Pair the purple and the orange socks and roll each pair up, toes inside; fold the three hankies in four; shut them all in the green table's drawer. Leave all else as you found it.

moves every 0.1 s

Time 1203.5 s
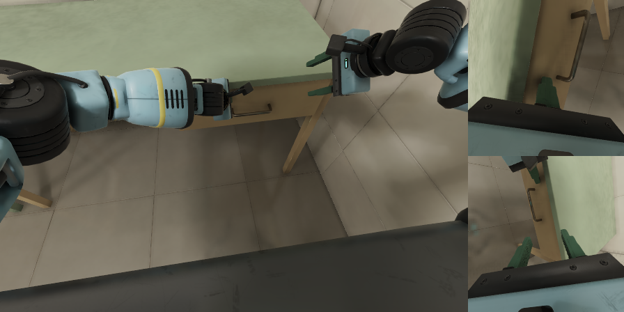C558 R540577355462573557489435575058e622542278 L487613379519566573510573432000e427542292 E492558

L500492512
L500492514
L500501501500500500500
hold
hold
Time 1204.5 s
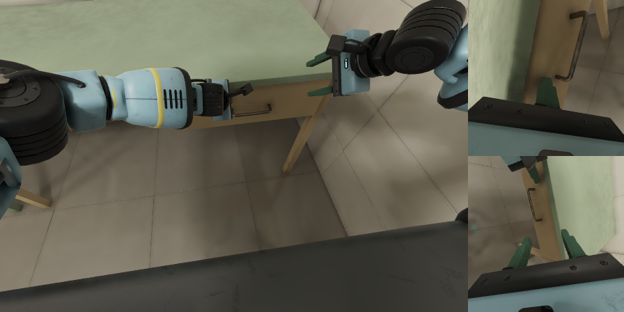C558 R540577355462573557489435576059e622542278 L487613378519566572510572431000e426542292 E492558

L501493481501501500500
R500500500500500500504 L498491481
L497491480501500500500e485489498
R500500500500500500505 L496491479501500500513e486487498
L492488478499500500500e483485497
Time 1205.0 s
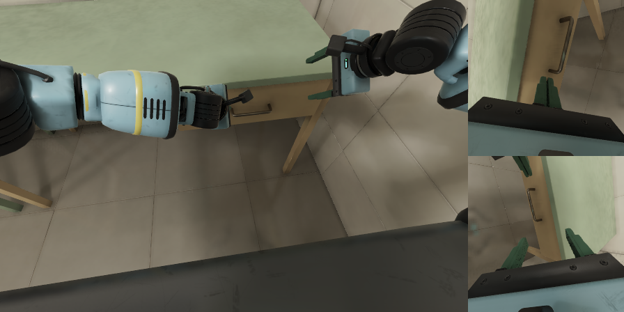C558 R540577355462573557489435575075e622542278 L486608366519565574509573433009e418537291 E492558

R500499500500500500505 L488486475498500500523
L483483473498500500500
R500500500500500500505 L479482471497500499513
L475480471497500499500
R500500500500500500505 L473479472498500500512
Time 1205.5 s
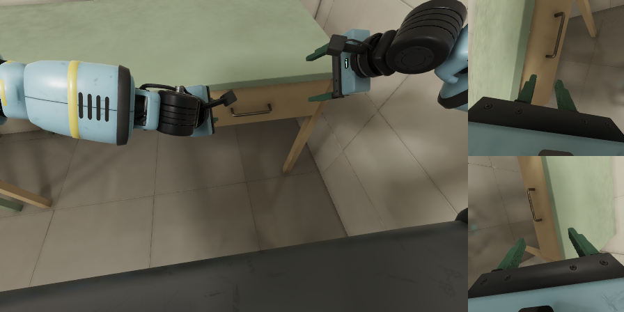C558 R540577355462573557489435575085e622542278 L477600352520568571510571430038e403528286 E492558

Re500501500 L472479474498500500500e469477483
L472481478497500500510
L473482481497500500500
R500500500500500500504 L474483483498500500510
L474483485498500500500
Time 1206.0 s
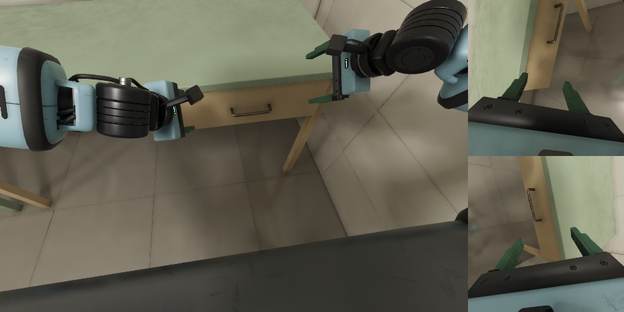C558 R540577355462573557489435575094e622543278 L461588340520570568510568427070e387518276 E492558

L474483485498500500510
L474484486e477485476
R500500500500500500504 L474484487499500500510e476491475
L474484488498500500500e472504474
L473484489498500500510e473507473
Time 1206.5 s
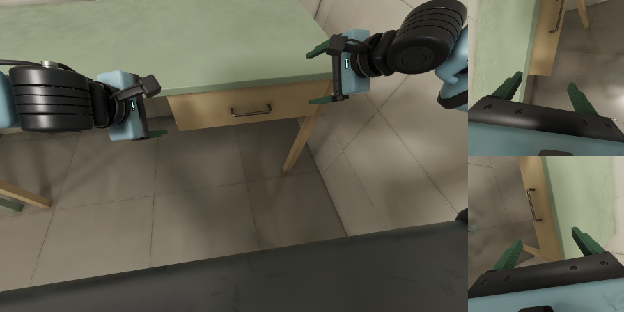C558 R540577355462573557489435575098e622543278 L448580333521572566510566426090e373514263 E492558

L472485490e474505471
L475486492499500500500e478507474
L485492495e486507484
L494498498
hold
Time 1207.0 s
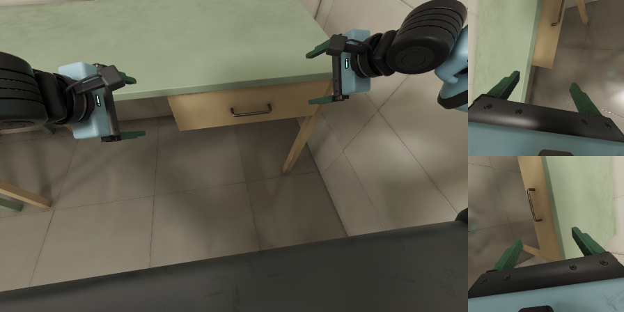C558 R540577355462573557489435575098e622543278 L438575329521573565510565424100e364517253 E492558

hold
hold
hold
hold
hold
